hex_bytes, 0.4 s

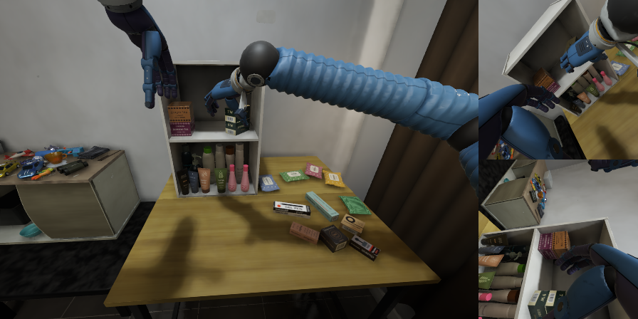R -33 148 590, 9 78 61, -89 -21 40, 108, tips 15 -20 141, 23 102 142, 6 103 142, -11 103 137. L -164 56 393, 0 100 0, 7 0 -100, 116, tips 15 27 139, 23 -111 142, 6 -111 142, -10 -112 137. Camera 574, 0 46 89, 100 -1 0

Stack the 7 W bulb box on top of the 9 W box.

done
